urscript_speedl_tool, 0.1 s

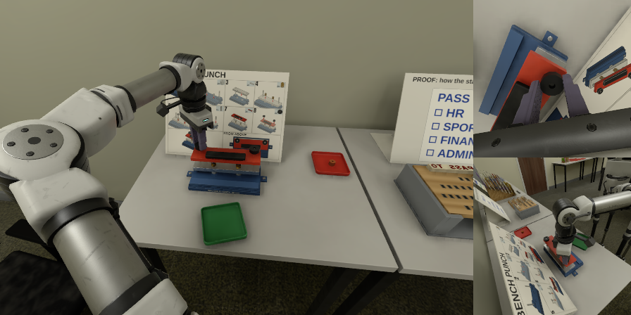R -115 402 548, 0 100 0, -61 0 79, 30. Base. Head 5 40. Camera 516, 0 64 77, 100 0 0

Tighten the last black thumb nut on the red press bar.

speedl(in_tool([0.000, 0.000, 0.000, 0.02, 0.00, 1.96]), a=5)
rq_move(216)
set_base([0.000, 0.000, 0.00])
set_head([0.00, 0.00])
